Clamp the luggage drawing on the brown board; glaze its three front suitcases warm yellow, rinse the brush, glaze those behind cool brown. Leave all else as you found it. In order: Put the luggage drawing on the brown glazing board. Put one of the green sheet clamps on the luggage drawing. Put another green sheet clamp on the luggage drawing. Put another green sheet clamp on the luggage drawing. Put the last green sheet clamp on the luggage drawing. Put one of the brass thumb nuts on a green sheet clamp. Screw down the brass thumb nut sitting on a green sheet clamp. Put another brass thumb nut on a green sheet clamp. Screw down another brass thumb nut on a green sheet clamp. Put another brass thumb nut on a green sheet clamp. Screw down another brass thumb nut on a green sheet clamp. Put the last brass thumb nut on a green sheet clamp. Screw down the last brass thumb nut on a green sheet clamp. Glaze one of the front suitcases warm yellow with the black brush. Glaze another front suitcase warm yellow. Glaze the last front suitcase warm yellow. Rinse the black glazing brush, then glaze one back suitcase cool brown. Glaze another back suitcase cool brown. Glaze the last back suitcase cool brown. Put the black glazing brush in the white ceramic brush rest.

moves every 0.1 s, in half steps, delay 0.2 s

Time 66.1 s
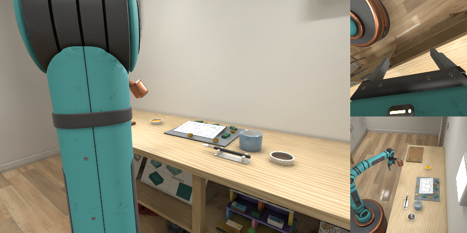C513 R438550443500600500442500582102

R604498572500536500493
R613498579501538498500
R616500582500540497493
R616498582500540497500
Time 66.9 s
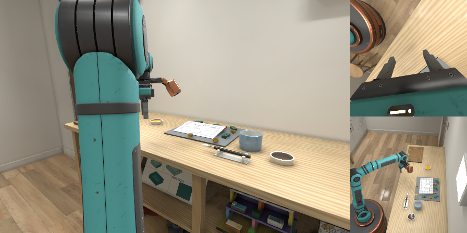C513 R473550469499600499480501598074

R616498582500538497493
R616500582498538499500
R616500582500538500493
R619500581500540500500
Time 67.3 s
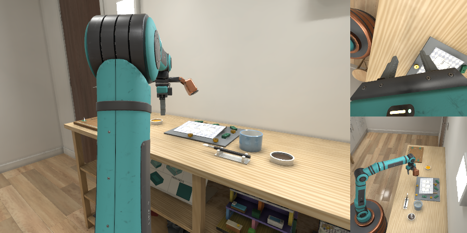C513 R493551483500600498503502600059

R619498581501540498493
R616498582501540498500
R616498582500540500493
R616500582500540500500
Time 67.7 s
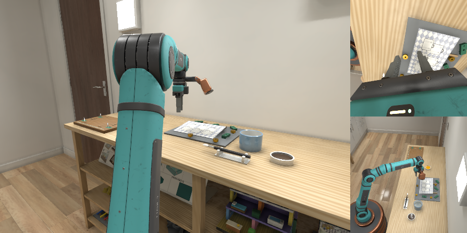C513 R513551497499600498526502597045

R618500583498540499494
R612506578497538500500
R604514575493534502500
R587530564487528507500
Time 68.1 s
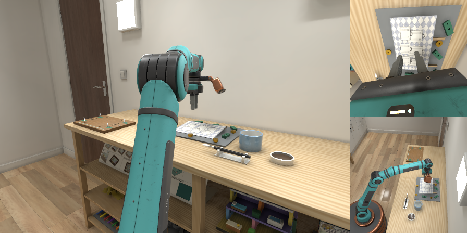C513 R532551511499600497548503588032

R566546549480520512500
R544552532478512515500
R524546519480506515497
R509530507486502512497
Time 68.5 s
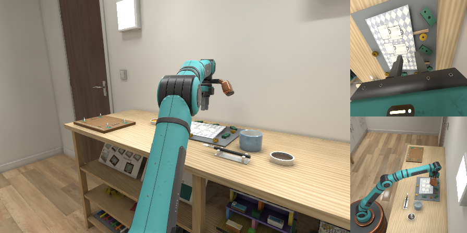C513 R545558521492599488559514580032

hold
hold
hold
hold
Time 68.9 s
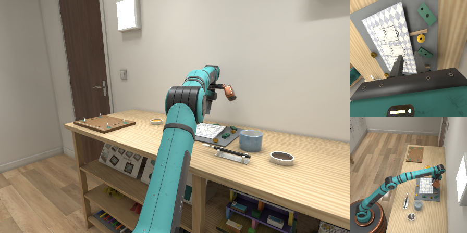C513 R547562522487597482559522578029

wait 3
R500494497
R499494494
R499494494
hold
hold
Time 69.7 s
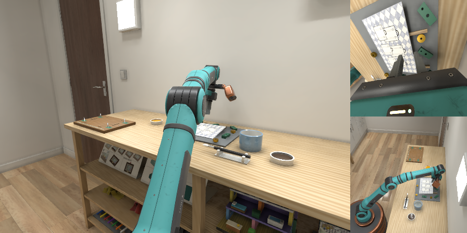C513 R547562522487597482559522578029

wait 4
R498504496499500502500
R497514495496500502500
R495524493493500505500
R495530491492500507500
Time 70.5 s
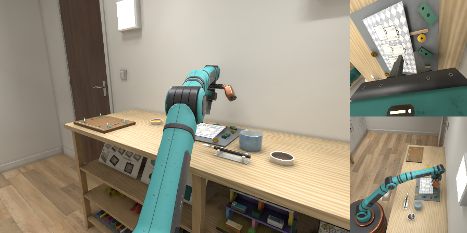C513 R546562522486597482558523578029

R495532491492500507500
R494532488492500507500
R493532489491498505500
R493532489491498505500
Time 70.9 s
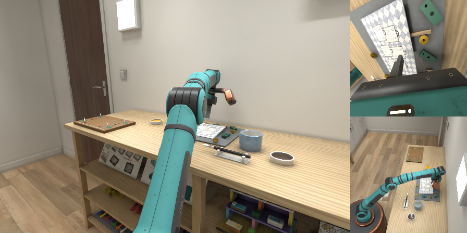C513 R546569521483596477558529577029

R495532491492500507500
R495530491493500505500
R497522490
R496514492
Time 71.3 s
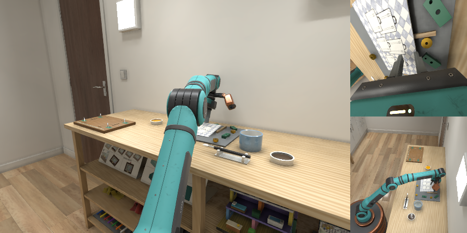C513 R545574519479594472556534575029

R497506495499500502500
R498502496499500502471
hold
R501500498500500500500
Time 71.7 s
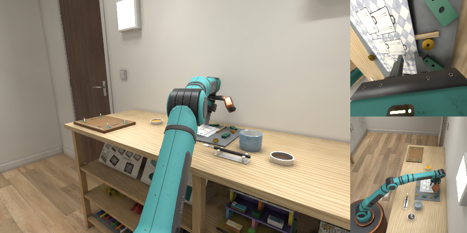C513 R544576519479593471556536575017

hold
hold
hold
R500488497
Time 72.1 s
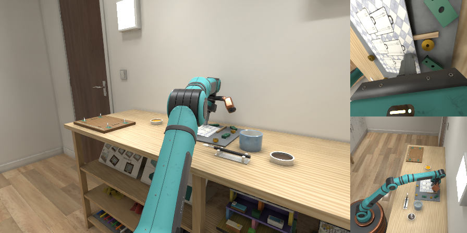C513 R544577519479593471556536575000

R498478499500500500514
R502470504
R503468510500498500526
R504472514
R504478514
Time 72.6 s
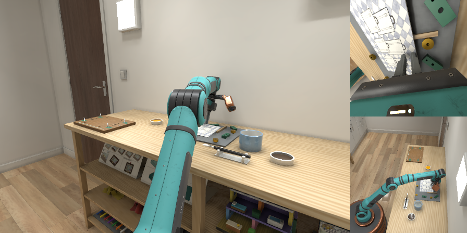C513 R544574519479593471556536575014

R504484508
R502492504
hold
hold
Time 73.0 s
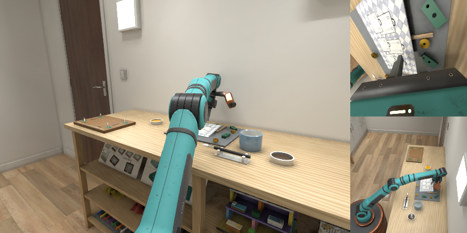C513 R545571522479593471555536575030

R500496497
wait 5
R498506496
R496514492
R495522491
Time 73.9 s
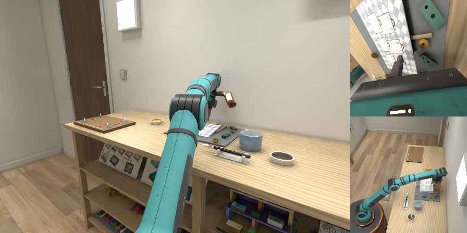C513 R545571522479593471555536575030

R493524489
R495522491
R496516492
R498508493
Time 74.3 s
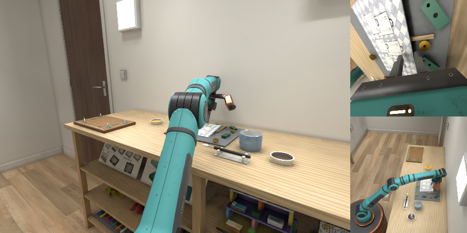C513 R545575521479593471555536575030

R498502496500500500470
hold
R500496500
hold
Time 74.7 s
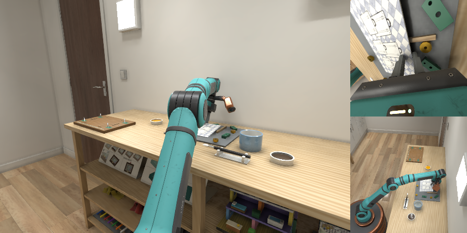C513 R544577520479593470555536575020

hold
hold
R501500498504500498500
hold
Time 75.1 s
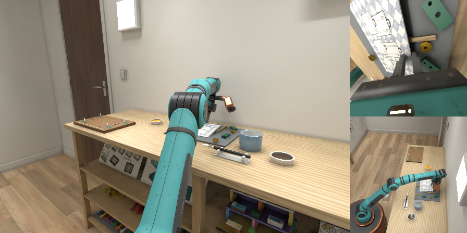C513 R544576521478593470555538575019

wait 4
R500490497
R498480496
R498474496
R498474496
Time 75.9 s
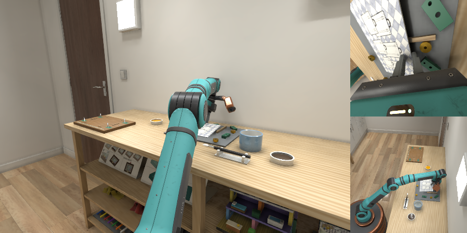C513 R544576520478593470555537575018

R497474495
R497474495
R497472495
R496472492
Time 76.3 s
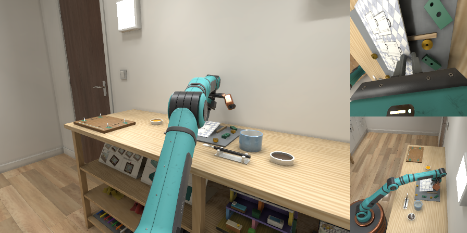C513 R544572520478593470555537575016

R496472492504500498500
R495472491
R495472491505500497500
R495474491
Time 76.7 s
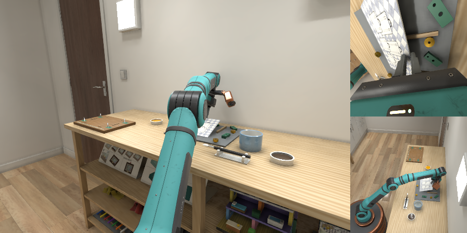C513 R543568519479593471555536575012

R495476491
R495478491504500498500
R493476489505500497500
R493474487
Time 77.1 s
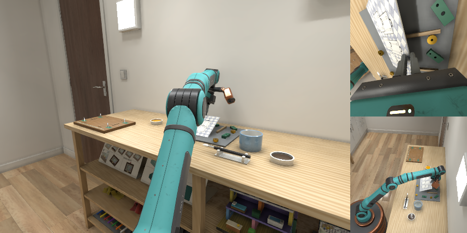C513 R542564518479594472555535576010

R491474485505500497500
R491476485
R491478485504500498500
R491478485504500498500
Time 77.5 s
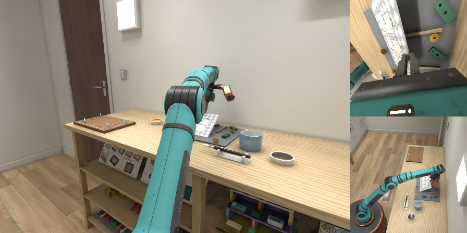C513 R541560516480594473556533576009

R491478485505500497500
R490478484505500497507
R490478484
R488480483502500497510
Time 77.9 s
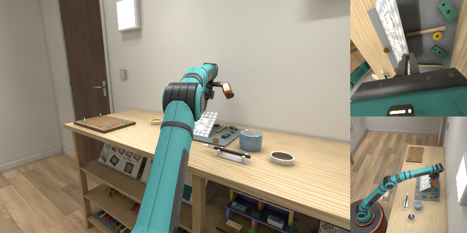C513 R540557514481595474556532577008

R488480483501500498503
R486478482503500500495
R488480480503500500500
R488480480504500498503
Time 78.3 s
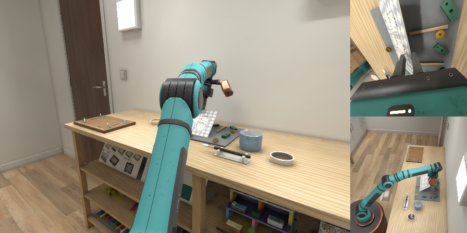C513 R538554512483596476557529577011

R486480479
R485478478
R485482478501500498500
R486482479
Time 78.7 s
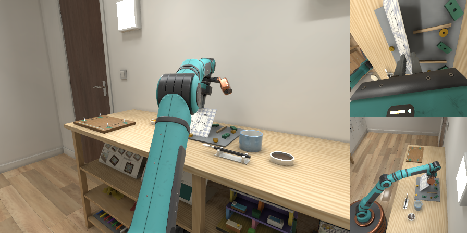C513 R536551509484596478557527578015

R486482479502500497500
R486484479
R486486479504500498500
R487484477
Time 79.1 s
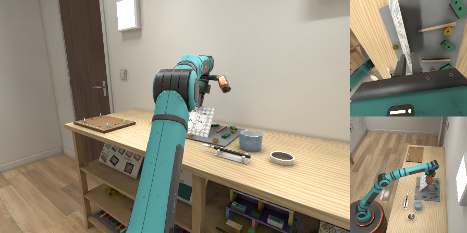C513 R533549506485596479557526578015

R489486479
R488486480501500498500
R486486479502500497500
R485486478
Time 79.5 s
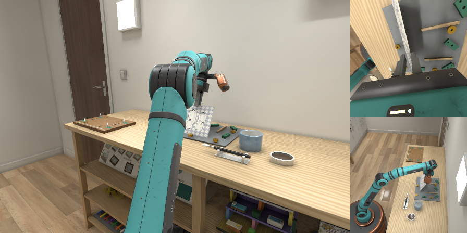C513 R531547503485597480557525578015

R483488476
R485490478503500500500
R486494479
R489500481
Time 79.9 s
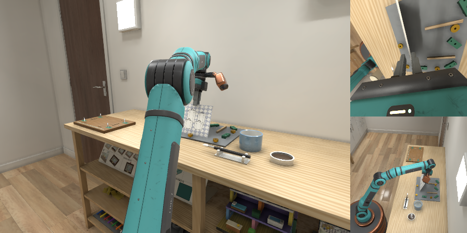C513 R529545500486597481558523578015

R495510491
R498516496
R501514498
hold
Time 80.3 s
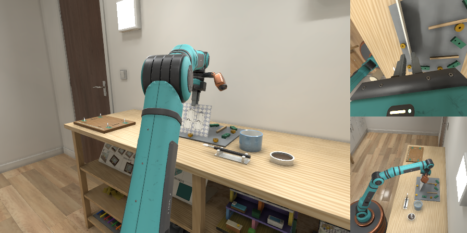C513 R527546497486597482558522579015

hold
R500496497500500500485
hold
hold
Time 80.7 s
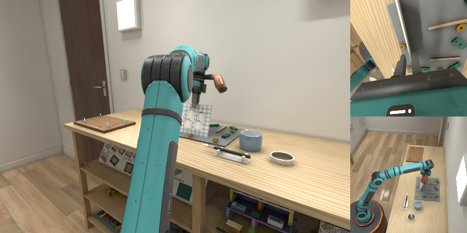C513 R527548497486597482558523579013

hold
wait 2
R500490497
R500482497
R500470497
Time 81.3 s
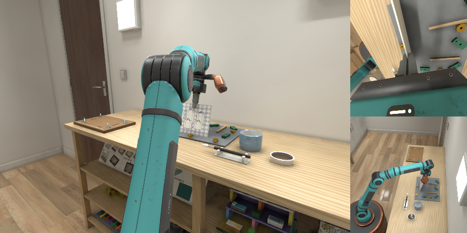C513 R527548497486597482558523579002

R500462497
R500462497
R500468497
R500480497
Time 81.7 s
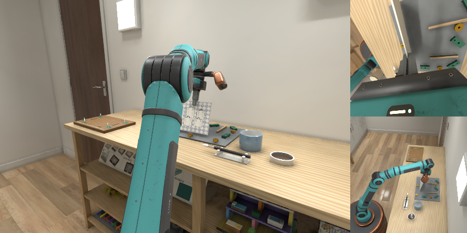C513 R528543497487597482558523579002

hold
hold
hold
hold
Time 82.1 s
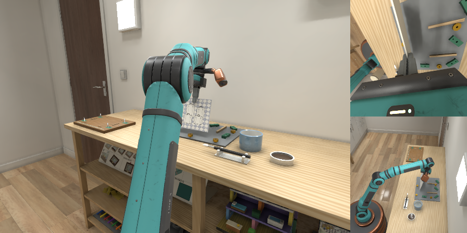C513 R528541497486597482558523579002

B499505500
B499514500
B498526500
R497498500 B497536500
B495545500
